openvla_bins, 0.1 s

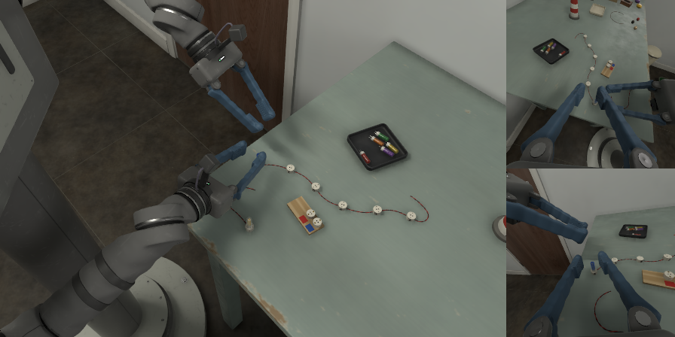R -7 -27 880, 58 -49 65, 81 47 -35, 32. L 15 -98 877, 62 75 23, -60 64 -48, 24. Camera 1572, -2 -58 -82

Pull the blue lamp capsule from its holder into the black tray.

128 128 128 128 128 128 65 124 131 128 122 131 124 50
